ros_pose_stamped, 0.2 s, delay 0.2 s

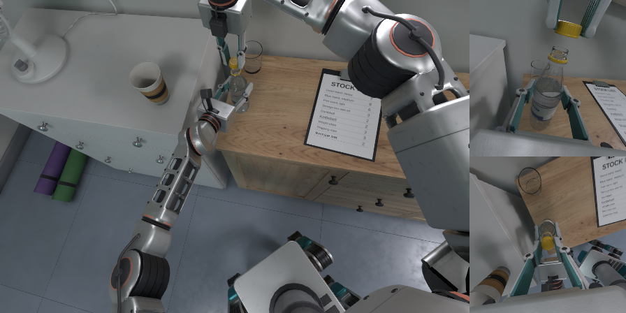R 723 -247 253, 0 0 -100, -82 -57 0, 30. L 729 -253 122, 49 -82 -31, -86 -52 0, 59. Camera 300 -46 786, 33 -9 -94, -54 -83 -11
right_pose: {position: {x: 0.7229, y: -0.2467, z: 0.2529}, orientation: {x: -0.886, y: 0.464, z: -0.002, w: 0.000}}
right_gripper: {position: 0.0304}
left_pose: {position: {x: 0.7291, y: -0.2528, z: 0.1215}, orientation: {x: 0.704, y: -0.396, z: 0.512, w: 0.291}}
left_gripper: {position: 0.0592}

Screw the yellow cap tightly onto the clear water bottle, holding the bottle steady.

right_pose: {position: {x: 0.7256, y: -0.2455, z: 0.2512}, orientation: {x: -0.887, y: 0.461, z: -0.001, w: 0.001}}
right_gripper: {position: 0.0000}
left_pose: {position: {x: 0.7290, y: -0.2530, z: 0.1210}, orientation: {x: 0.705, y: -0.397, z: 0.511, w: 0.291}}
left_gripper: {position: 0.0567}
